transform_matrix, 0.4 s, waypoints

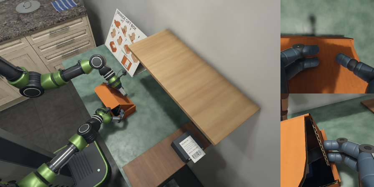R 493 -93 104, 91 -9 -41, -14 -99 -8, 0, tips 0 -12 128, 12 1 128, -12 6 129. L 549 -5 132, 27 -19 -94, 1 -98 20, 26, tips 0 22 130, 12 -21 131, -12 -20 130. Base. Camera 349 -474 925, 30 44 -85, 83 -55 1
right matrix: 0.396 -0.135 0.908 0.493 -0.127 -0.988 -0.092 -0.093 0.910 -0.079 -0.408 0.104; gripper: 0.000; thumb: 0.000 -0.012 0.128; index: 0.012 0.001 0.128; middle: -0.012 0.006 0.129
left matrix: 0.964 0.009 0.266 0.549 0.062 -0.980 -0.191 -0.005 0.258 0.201 -0.945 0.132; gripper: 0.026; thumb: 0.000 0.022 0.130; index: 0.012 -0.021 0.131; middle: -0.012 -0.020 0.130
base: 0.000 0.000 0.000

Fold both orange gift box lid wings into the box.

right matrix: 0.394 -0.134 0.909 0.494 -0.124 -0.988 -0.092 -0.093 0.911 -0.077 -0.406 0.103; gripper: 0.007; thumb: 0.000 -0.016 0.129; index: 0.012 0.006 0.128; middle: -0.012 0.010 0.129
left matrix: 0.964 0.009 0.265 0.549 0.062 -0.980 -0.191 -0.004 0.258 0.201 -0.945 0.132; index: 0.012 -0.021 0.130
